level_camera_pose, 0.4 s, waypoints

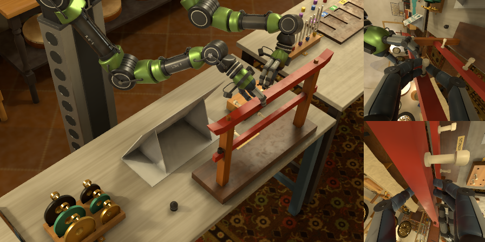R 273 1220 1259, 54 84 -1, -51 33 79, 31, tips 0 -25 145, 12 24 146, -12 24 146. L 306 1224 1350, -49 34 -80, 22 94 26, 4, tips 0 11 145, 12 -11 147, -12 -10 146. Base. Camera 1587, 1 72 69, 100 -1 0
R568805565554584499449533579031t500500500i500500500m500500500 L577806587451534420522594526004t500500500i500500500m500500500 B500500500

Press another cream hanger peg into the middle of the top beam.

R568805565554584499449534579017t500520493i500484495m500485496 L580806584451534420522594526000t500481490i500520490m500514494
